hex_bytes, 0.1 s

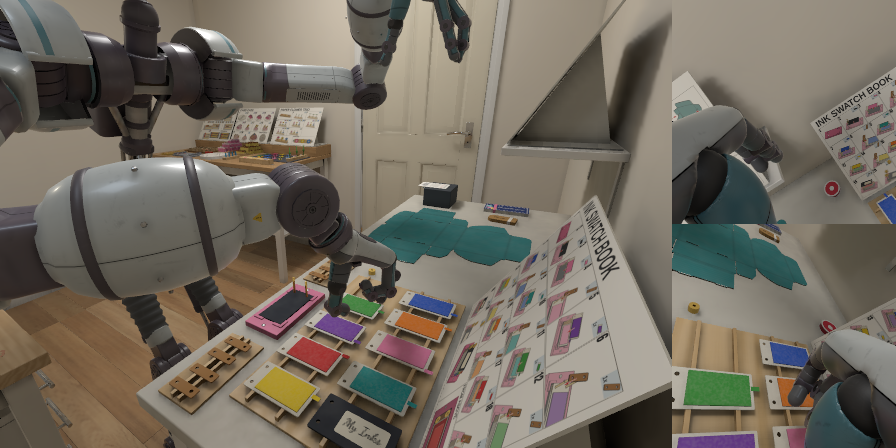R 40 337 473, -2 100 2, 89 1 47, 34, tips 23 21 139, 23 96 141, 8 54 93. L 167 -84 717, 0 100 0, -84 0 54, 119, tips 22 14 152, 30 -130 154, 6 -130 154. Base. Camera 412, -1 36 93, 100 2 0

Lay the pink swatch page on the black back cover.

73883482C8087F36BCB6E800800800800800800800800800800800800800800800000800800800800800800800800800800800800
